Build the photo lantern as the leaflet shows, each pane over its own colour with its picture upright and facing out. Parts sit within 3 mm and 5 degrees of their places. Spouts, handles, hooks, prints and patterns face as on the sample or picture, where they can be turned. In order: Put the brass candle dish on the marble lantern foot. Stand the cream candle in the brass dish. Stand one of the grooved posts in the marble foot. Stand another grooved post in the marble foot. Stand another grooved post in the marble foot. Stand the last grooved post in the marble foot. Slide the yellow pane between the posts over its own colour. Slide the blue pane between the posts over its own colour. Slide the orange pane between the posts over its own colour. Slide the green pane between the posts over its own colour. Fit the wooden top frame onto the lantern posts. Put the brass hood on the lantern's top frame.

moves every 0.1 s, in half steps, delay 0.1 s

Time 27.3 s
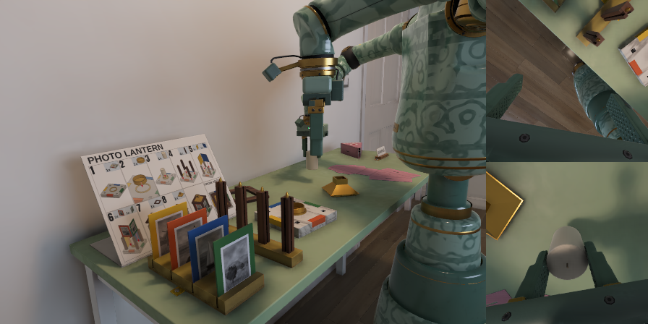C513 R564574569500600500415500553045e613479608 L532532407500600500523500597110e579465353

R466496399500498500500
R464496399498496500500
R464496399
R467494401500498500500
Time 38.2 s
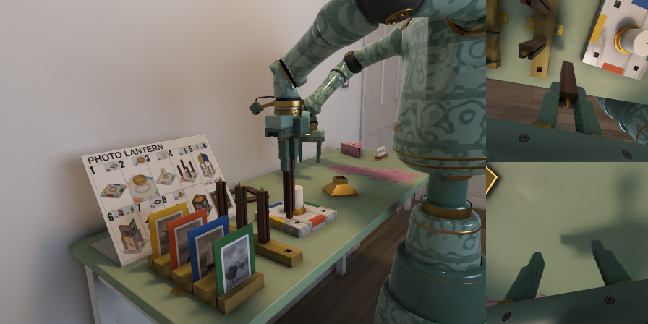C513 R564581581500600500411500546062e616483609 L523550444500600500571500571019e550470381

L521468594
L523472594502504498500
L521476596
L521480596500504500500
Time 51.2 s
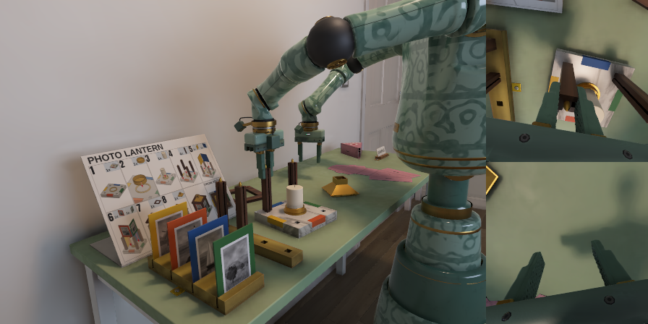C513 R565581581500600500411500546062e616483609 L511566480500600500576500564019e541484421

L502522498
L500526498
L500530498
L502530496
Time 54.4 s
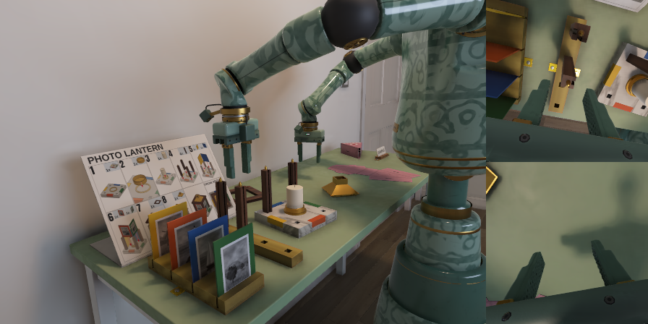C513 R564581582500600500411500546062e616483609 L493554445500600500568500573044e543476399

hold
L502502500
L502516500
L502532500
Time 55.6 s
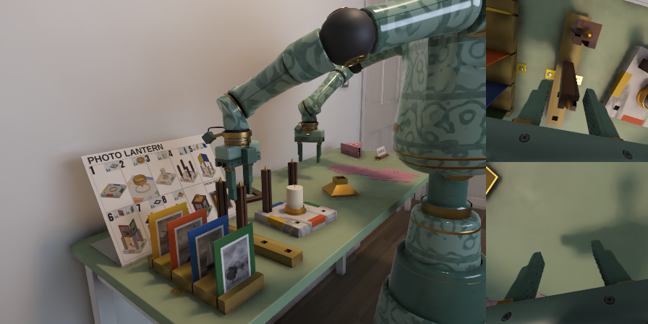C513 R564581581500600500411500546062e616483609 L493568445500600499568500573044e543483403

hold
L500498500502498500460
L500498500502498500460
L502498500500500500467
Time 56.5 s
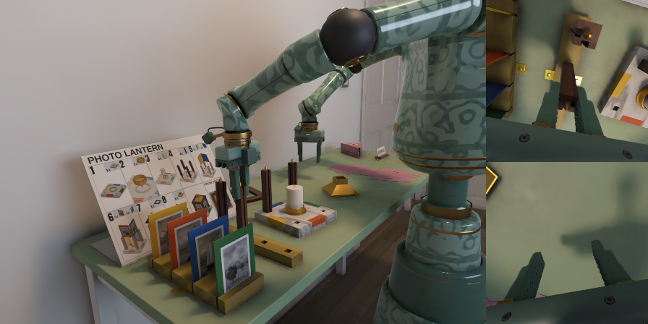C513 R564581581500600500411500546062e616483609 L493568445500600500568500574019e544483402

L517458504500478500500
L531472509500456498500
L546484513500444498500
L554492516500438498500
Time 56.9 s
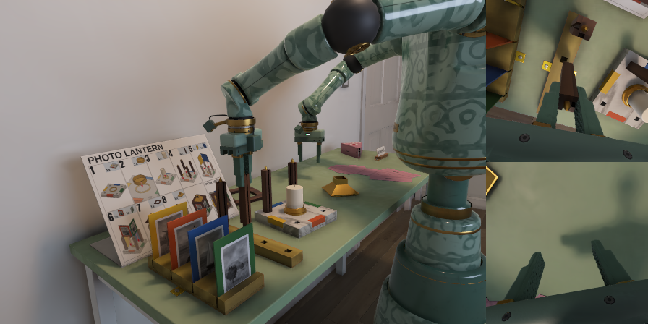C513 R564581581500600500411500546062e616483609 L497560447500600500554500584019e544478399

L556494518500436500500
L554496516500434498500e501476492
L554496516502434498500
L558496517500436498500
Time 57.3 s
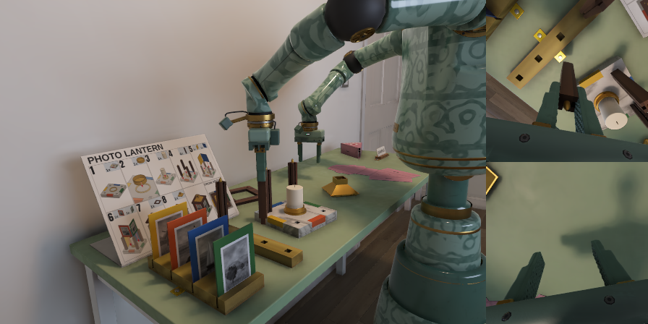C513 R564581581500600500411500546062e616483609 L508559450499600500508500600019e544473395

L562496517500436498500
L563494519500436498500
L561494519500438500500
L552496516500444500500
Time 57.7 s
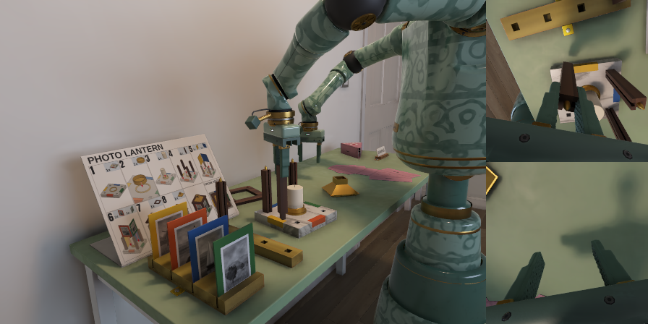C513 R564581581500600500411500546062e616483609 L521558455500600500460500592019e544469395

L535508510500464498500
L517518506502484498500
L506514501
hold
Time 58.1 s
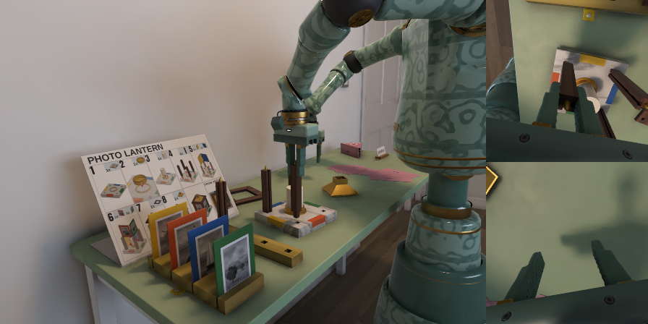C513 R564581581500600500411500546062e616483609 L529560458500600500436500577019e543469396

hold
L502500500
L502504498
L500508498
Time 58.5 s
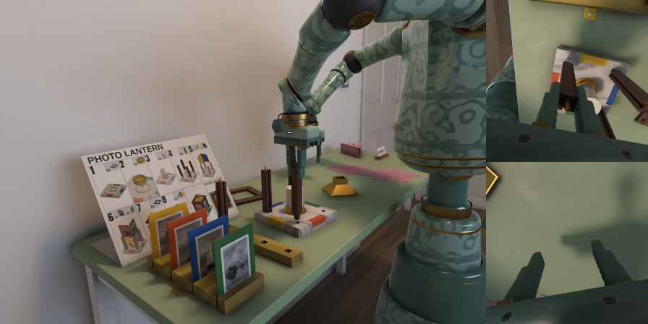C513 R564581581500600500411500546062e616483609 L530560458500600500436500577019e544469396

L500510498
L502510500
L502510500
L500510500500498500500
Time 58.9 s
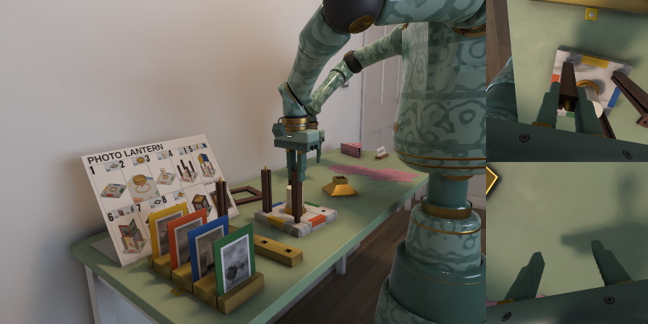C513 R564581581500600500411500546062e616483609 L530563457500600500436500577019e544471397

L500510500
L500512500498500500500
L502514498
L502516498
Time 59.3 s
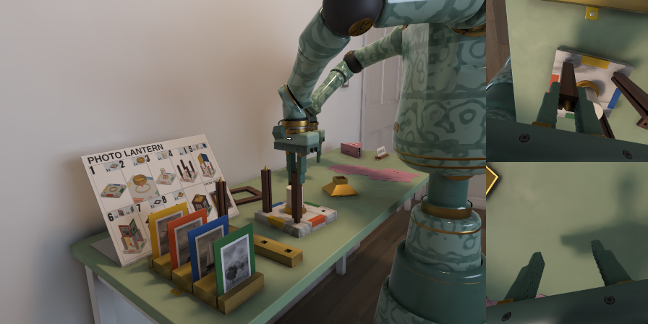C513 R564581581500600500411500546062e616483609 L530564458500600500435500576019e543472397

L500520498
L500522498
L500522498
L502520498
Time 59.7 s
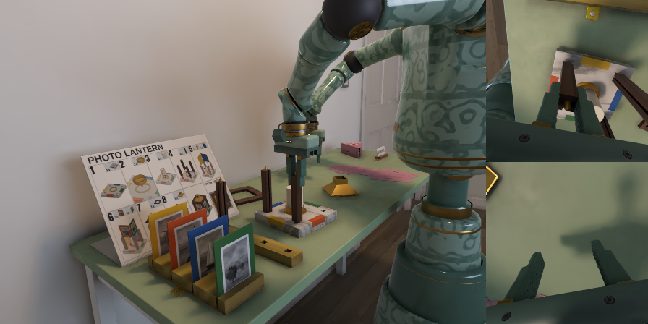C513 R565581581500600500411500546062e616483609 L530566458500600500435500576019e543473398

L502520496
L502522496
L502524496
L500528496
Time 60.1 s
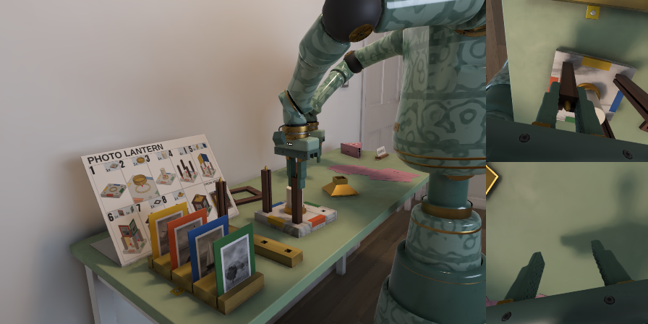C513 R565581581500600500411500546062e616483609 L530568458500600500435500576020e543474398

L500528496
L500528496
hold
hold
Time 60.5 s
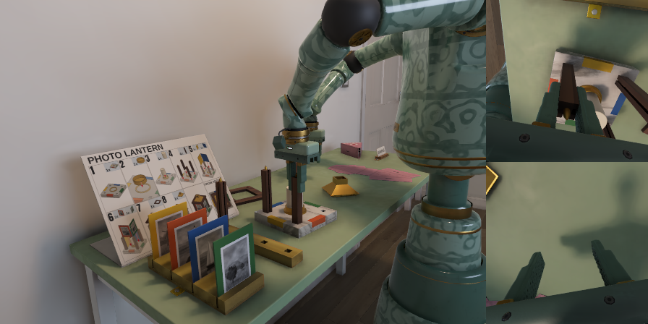C513 R565581581500600500411500546062e616483609 L530570458500600500435500576019e543476399

L502510496
L502504496
hold
L502504498500500500519
hold
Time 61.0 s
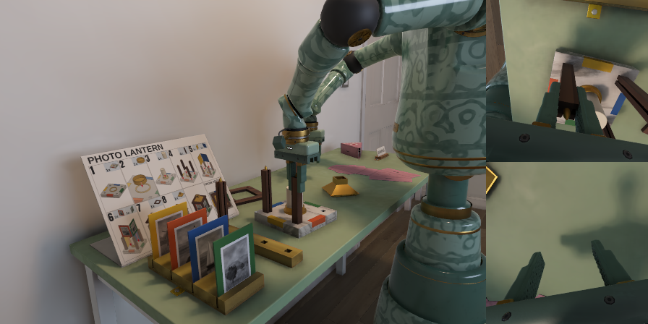C513 R564581581500600500411500546062e616483609 L530570458500600500435500576019e543476399

hold
hold
L500494500
L500474498
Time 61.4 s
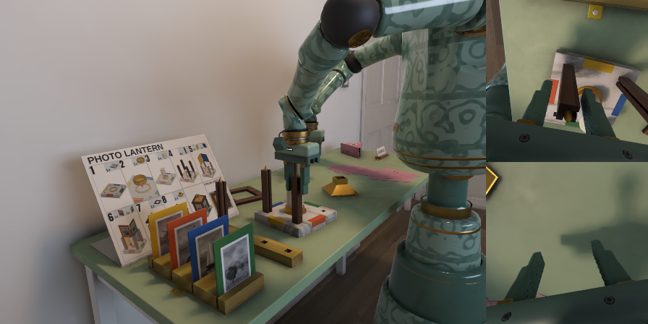C513 R564581581500600500411500546062e616483609 L530571458500600500435500576038e543476399

L500450498
L498424500e500444486
L494414501500504500500
L486440504498528500500
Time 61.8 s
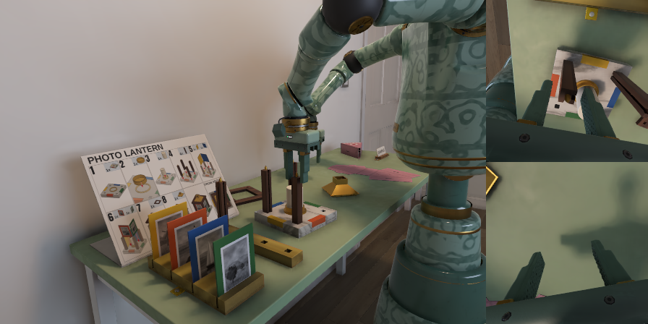C513 R564581581500600500411500546062e616483609 L529560458500600501435499576038e543469397

L479474506498552500503
L473498507500564500500
L469508508500566500500
L471510509500564500500
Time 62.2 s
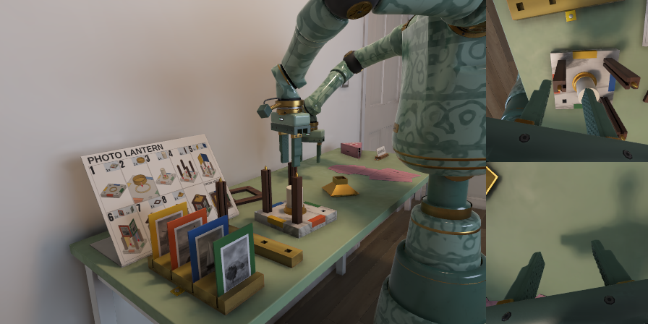C513 R564581581500600500411500546062e616483609 L525552459500600500464500593041e543466396

L475508509500558502500
L481508506500544502500
L486506504500530500503
L492502503500516500500
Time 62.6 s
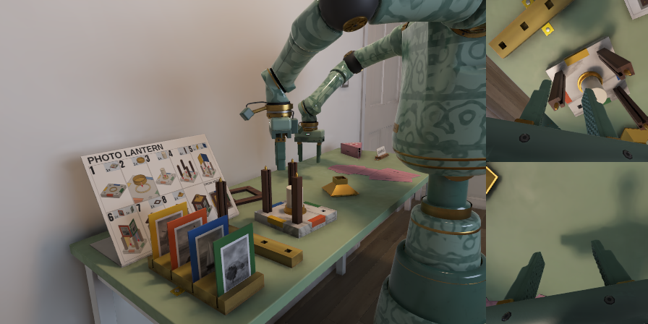C513 R564581581500600500411500546062e616483609 L519555460500600500506500600041e543470399

L498500500
hold
hold
hold
hold
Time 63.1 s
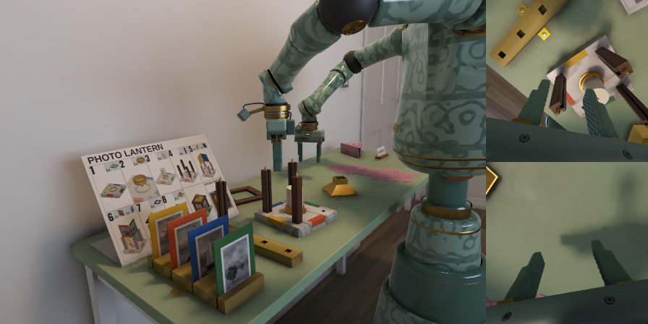C513 R564581581500600500411500546062e616483609 L518555461500600500513500599044e543471399

B501503498
B506514491
B512527482
B518539474
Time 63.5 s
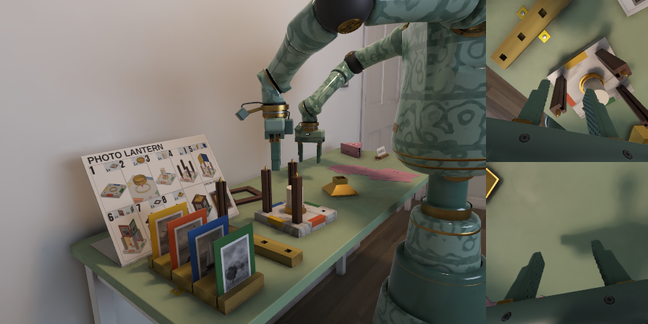C513 R564582580500600500412500548062e616483607 L516554460500600499515501599044e540471398

B522546469
B523549467
B522547468
B519540473
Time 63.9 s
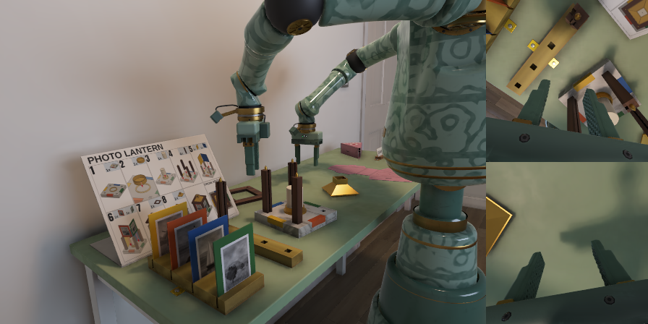C513 R559581569500600500417500556062e614483593 L500555454500600500524500597044e520471392

B514530480
B507516489
hold
hold
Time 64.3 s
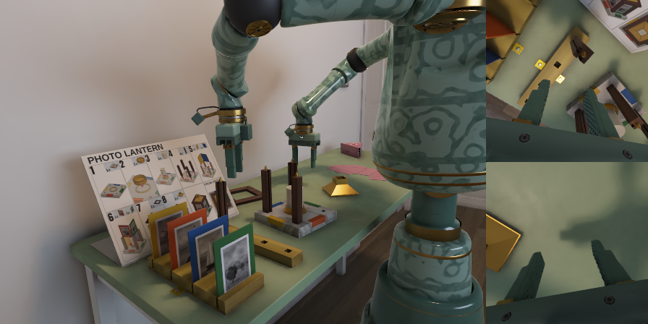C513 R556581563501600500420500560062e612483582 L490555452500600500529500596044e505471388

hold
hold
hold
hold
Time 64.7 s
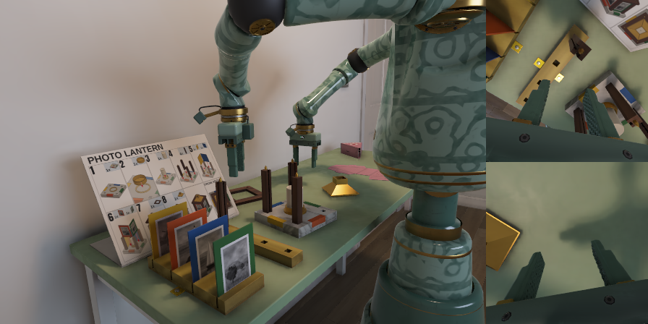C513 R557581564500600500420500560062e612483583 L491555452500600500529500596044e505471388

hold
L489498507500514500500
L475498513500530500500
L464496518500542500500
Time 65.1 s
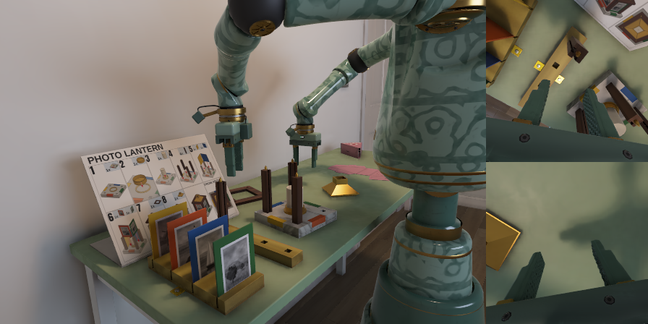C513 R557581564500600500420500560062e612483583 L489555453500600500536500593044e505471389

L458494523500546502500
L466494520500540502500
L477496513502528500500
L489498505502514500500
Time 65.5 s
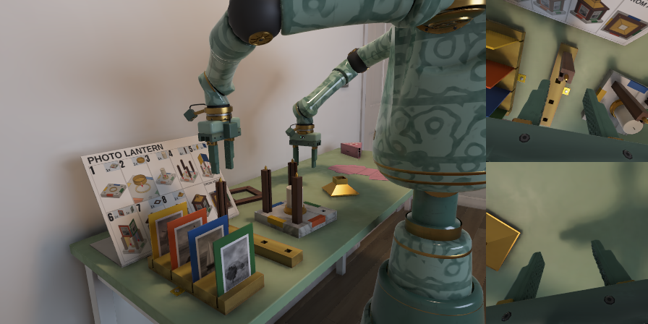C513 R557581564500600500420500560062e612483583 L482554457500600500563500578044e505473394

hold
hold
hold
L500516500500502500500
L498534500
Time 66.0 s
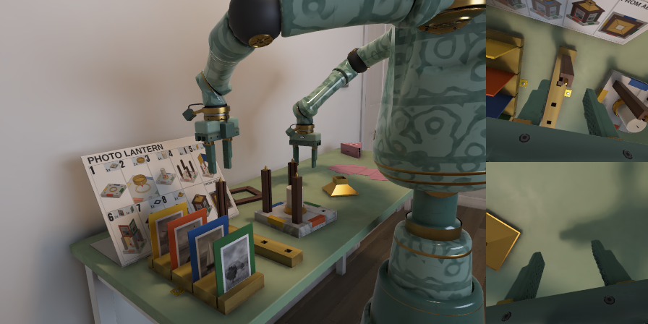C513 R557581564500600500420500560062e612483583 L481554458500600500565500576044e505474394

L500546500500502502500
L500548500
L500538500
L500524500500500500500
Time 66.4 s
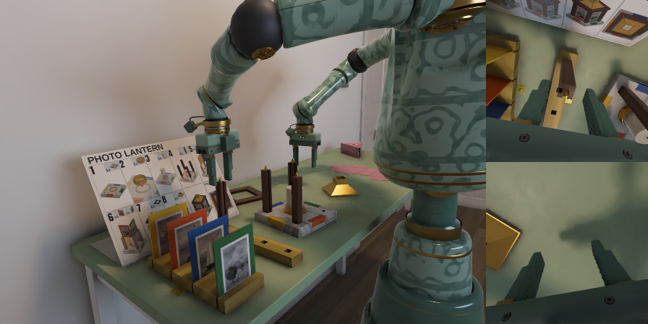C513 R557581564500600500420500560062e612483583 L480563458500600500567500574044e506480396

L500514498
L502510498
L502504500
hold
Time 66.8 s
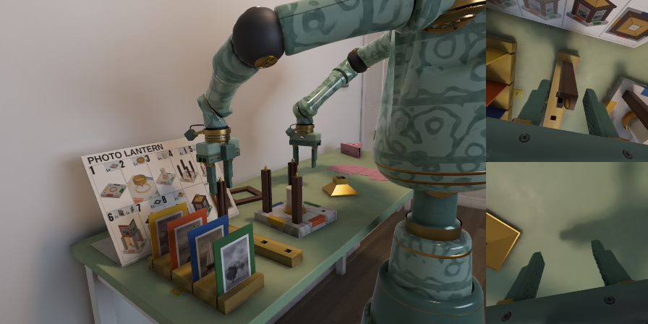C513 R557581564500600500420500560062e612483583 L480567458500600500567500574044e506483397

L500500500500500500460
L500500500500500500460
L500498500500500500476
hold
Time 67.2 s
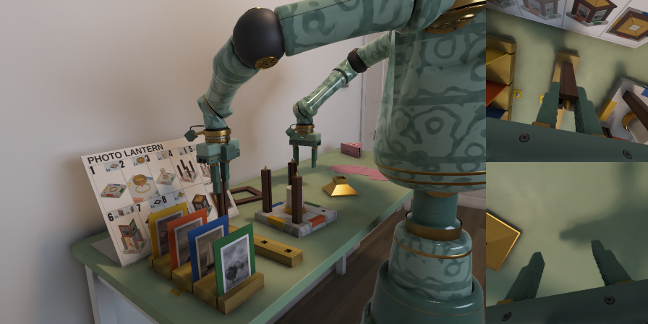C513 R557581564500600500420500560062e612483583 L480568458500600500567500574019e506483397

hold
hold
L502476500
L506454499500502500500
L527448505500520500500
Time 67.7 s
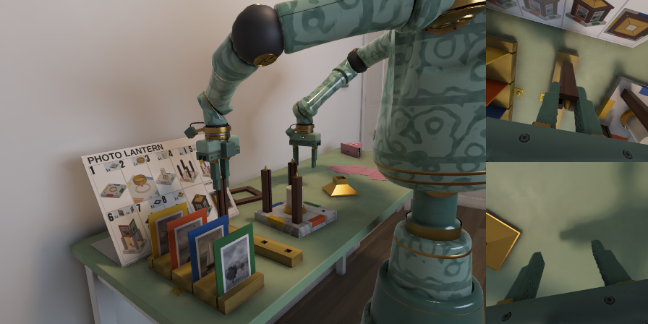C513 R557581564500600500420500560062e612484583 L480564458500600500567500574019e506482397

L554450512500538500500
L572454516500552500500
L583458519500560500500e496472504
L589460520500562500500
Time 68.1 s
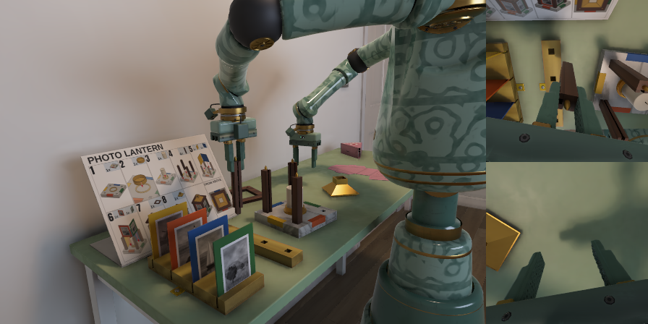C513 R557581564500600500420500560062e612483583 L493554461499600500587500550019e505475394

L591462520498564498500
L589466520498564498500
L589468520500564500500
L593470522500564500500
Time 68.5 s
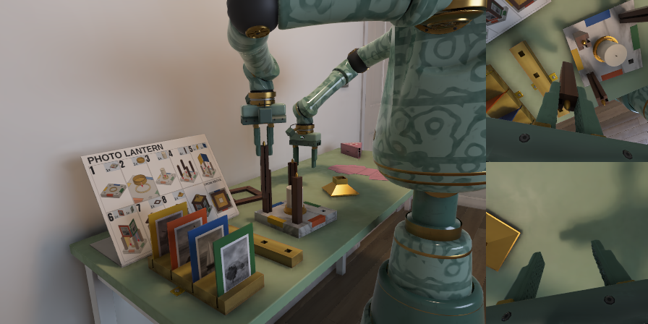C513 R557581564500600500420500560062e612484583 L512546466499600500600501504019e505470397

L597472521500562500500
L599476523500562498500
L597480523500562498500
L595484521500562500500
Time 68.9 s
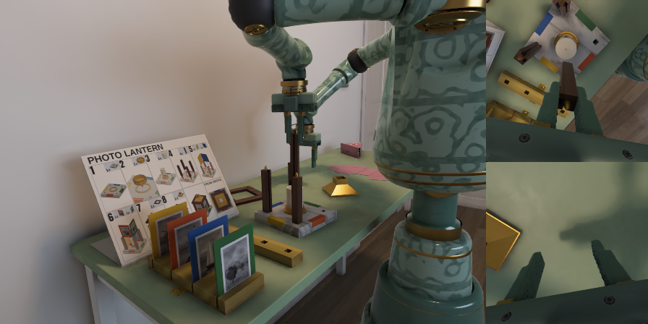C513 R557581564500600500420500560062e612484583 L533540472500600500590500457019e505468406

L589492520500560500500
L570522516500544498500
L548554511500526498500
L521576504502512500500
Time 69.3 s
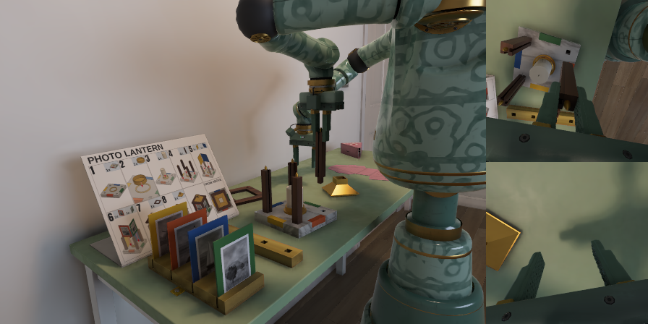C513 R557581564500600500420500560062e612484583 L550543476500600499567500426019e508470419

L506582499e510572497
L502566498
L500542500
L500522500
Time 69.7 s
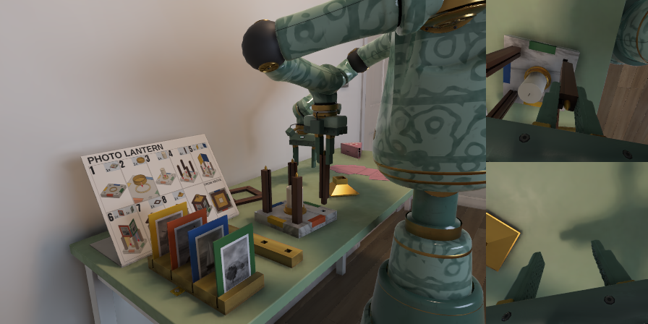C513 R557581564500600500420500560062e612483583 L552558476500600500564500423019e510483421

hold
hold
hold
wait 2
L498498500
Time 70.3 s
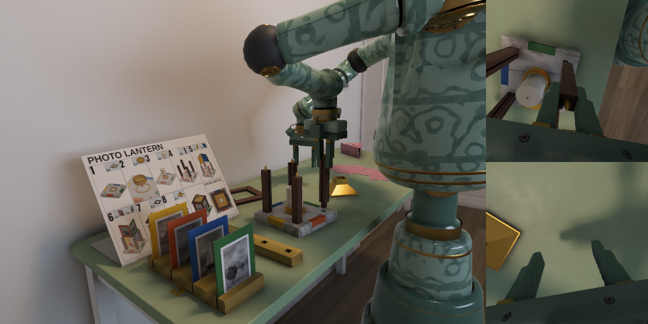C513 R557581564500600500420500560062e612483583 L552560477500600500565500424019e511485421

hold
hold
hold
L500502502
L500506502
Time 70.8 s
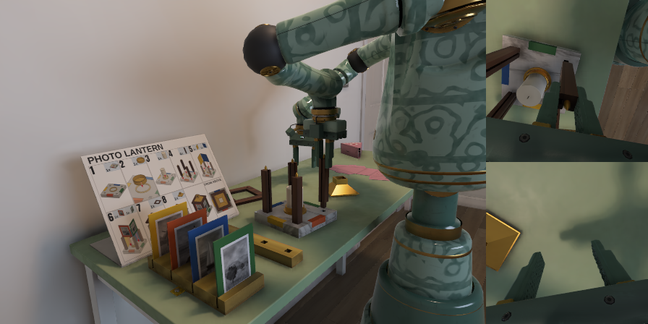C513 R557581564500600500420500560062e612483583 L552560477500600500565500424019e511485421

L500508502
L500508500
L500510500
L500510500
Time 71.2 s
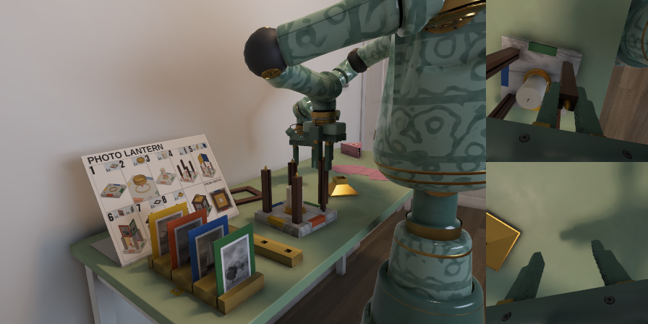C513 R557581564500600500420500560062e612483583 L551562477500600500565500424019e511486421

L502510500
L502510500
L500512500
L500514500
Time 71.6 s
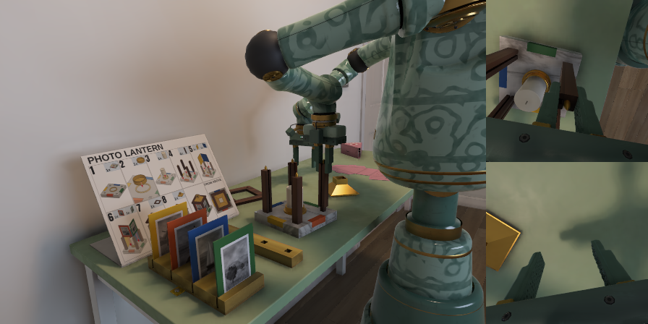C513 R557581564500600500420500560062e612483583 L552564477499600500565500424019e512488421

L500516500
L500518500
L500520498
L500520498
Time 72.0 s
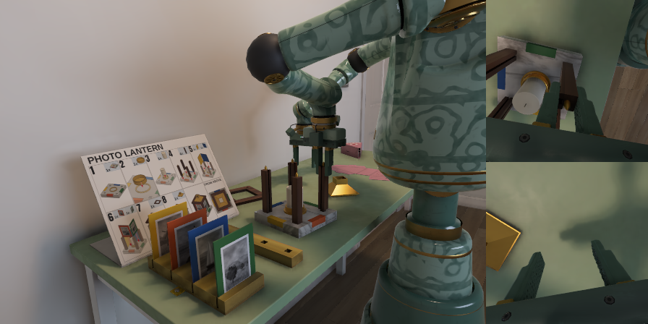C513 R557581564500600500420500560062e612483583 L551566477500600499565500424019e512489421

L500520500
L500520500
L500522500
L500526500
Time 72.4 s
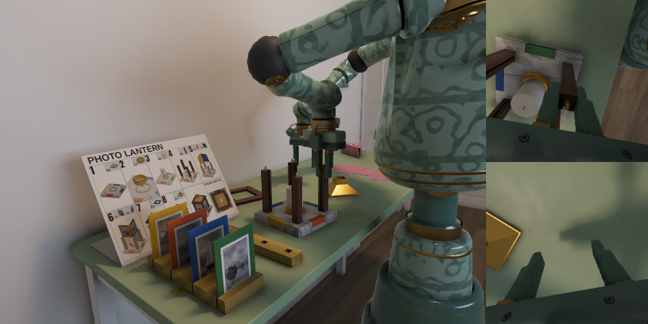C513 R557581564500600500420500560062e612483583 L551567477500600499565500424019e512490421

L500500500
hold
hold
hold
